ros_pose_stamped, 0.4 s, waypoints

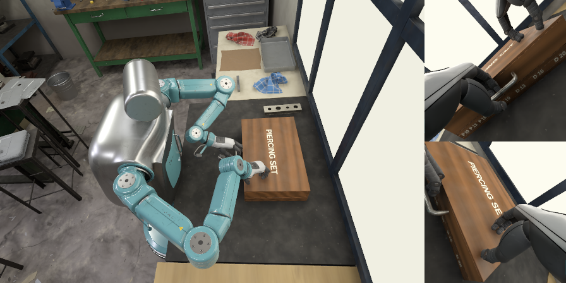R 500 -83 105, 0 1 -100, 87 49 0, 48, tips 14 15 125, 21 78 125, 4 79 125. L 416 69 64, 38 0 -92, -92 -1 -38, 21, tips 15 -29 125, 21 -65 125, 4 -65 125. Base. Camera 461 -613 1005, -13 63 -77, 99 5 -12
right_pose: {position: {x: 0.4997, y: -0.0832, z: 0.1046}, orientation: {x: -0.503, y: -0.865, z: -0.003, w: 0.002}}
right_gripper: {position: 0.0482}
right_thumb: {thumb_x: 0.0145, thumb_y: 0.0153, thumb_z: 0.1246}
right_index: {index_x: 0.0213, index_y: 0.0782, index_z: 0.1249}
right_middle: {middle_x: 0.0037, middle_y: 0.0787, middle_z: 0.1254}
left_pose: {position: {x: 0.4156, y: 0.0694, z: 0.0642}, orientation: {x: -0.697, y: 0.690, z: -0.137, w: 0.138}}
left_gripper: {position: 0.0211}
left_thumb: {thumb_x: 0.0153, thumb_y: -0.0286, thumb_z: 0.1247}
left_index: {index_x: 0.0211, index_y: -0.0647, index_z: 0.1251}
left_middle: {middle_x: 0.0040, middle_y: -0.0646, middle_z: 0.1253}
base: {forward: 0.0000, left: 0.0000, turn_left: 0.000}

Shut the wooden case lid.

right_pose: {position: {x: 0.5000, y: -0.0842, z: 0.0952}, orientation: {x: -0.502, y: -0.865, z: -0.002, w: 0.003}}
right_gripper: {position: 0.0434}
right_thumb: {thumb_x: 0.0181, thumb_y: 0.0199, thumb_z: 0.1239}
right_index: {index_x: 0.0214, index_y: 0.0779, index_z: 0.1249}
right_middle: {middle_x: 0.0042, middle_y: 0.0789, middle_z: 0.1257}
left_pose: {position: {x: 0.4171, y: 0.0694, z: 0.0755}, orientation: {x: -0.697, y: 0.692, z: -0.132, w: 0.135}}
left_gripper: {position: 0.0219}
left_thumb: {thumb_x: 0.0156, thumb_y: -0.0287, thumb_z: 0.1247}
left_index: {index_x: 0.0211, index_y: -0.0647, index_z: 0.1255}
left_middle: {middle_x: 0.0040, middle_y: -0.0683, middle_z: 0.1260}
base: {forward: -0.0004, left: -0.0003, turn_left: 0.000}
